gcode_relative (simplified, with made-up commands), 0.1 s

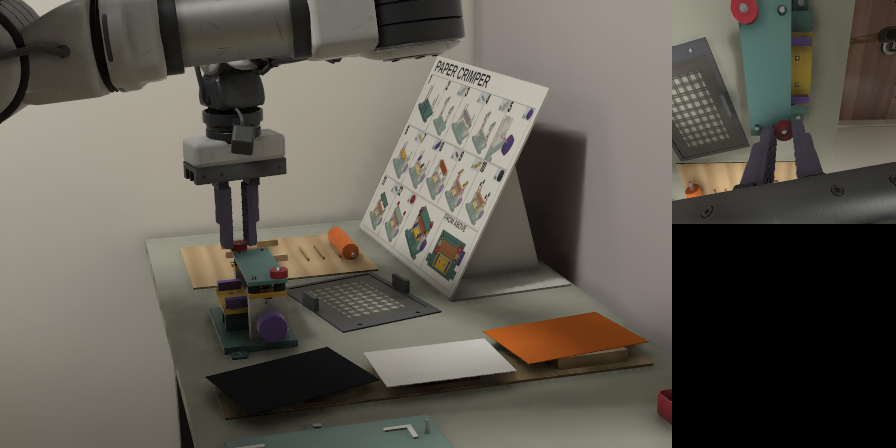R 453 323 823, -1 0 -100, -95 -32 1, 18. Base. Camera 429 -958 1191, 10 96 -27, 99 -12 -3

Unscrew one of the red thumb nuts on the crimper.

G91 G1 X0.0 Y0.0 Z0.0 A0.0 B0.0 C0.0 S28.1
